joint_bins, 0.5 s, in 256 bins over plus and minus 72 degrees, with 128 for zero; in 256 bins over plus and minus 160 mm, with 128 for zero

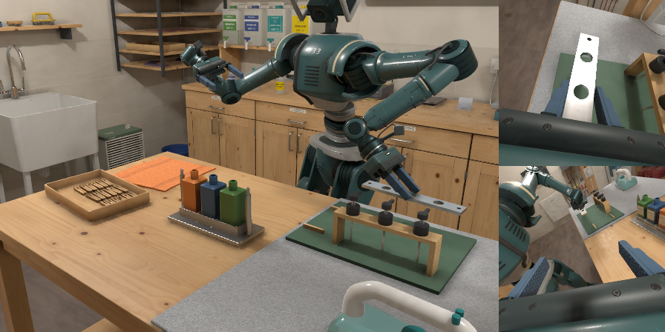R joints 52 32 -31 101 -57 87 -36, 393 -53 316, -36 88 -32, 93 31 -22, 110. L joints 53 112 -91 131 -136 97 147, 130 594 115, -34 71 -62, 90 43 0, 39. Torso joints 477. Base. Camera 883 1449 565, -33 -88 -33, -93 36 -1

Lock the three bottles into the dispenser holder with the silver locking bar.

128 128 128 128 128 128 128 255 133 122 157 130 128 135 90 70 128 128 128 128
